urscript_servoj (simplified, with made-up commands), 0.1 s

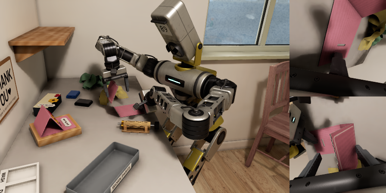R joints 125 54 -102 121 -54 95 -5, 308 -186 112, -16 5 -99, 94 -31 -16, 91. L joints 87 17 -94 131 -108 42 -72, 206 -130 16, -16 -73 -67, -14 -65 74, 0. Torso joints 227. Base. Camera 880 633 523, -62 -67 -40, -75 67 4
right: servoj([2.1898, 0.9417, -1.7777, 2.1159, -0.9458, 1.6616, -0.0831])
right: rq_move(44)
left: servoj([1.5235, 0.3010, -1.6354, 2.2928, -1.8863, 0.7253, -1.2556])
left: rq_move(255)
set_torso([0.227])
set_base([0.000, 0.000, 0.0000])

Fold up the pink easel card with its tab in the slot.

right: servoj([2.2635, 0.9414, -1.7669, 2.1680, -0.8636, 1.6586, -0.0271])
right: rq_move(62)
left: servoj([1.5222, 0.2970, -1.6418, 2.2867, -1.8930, 0.7332, -1.2513])
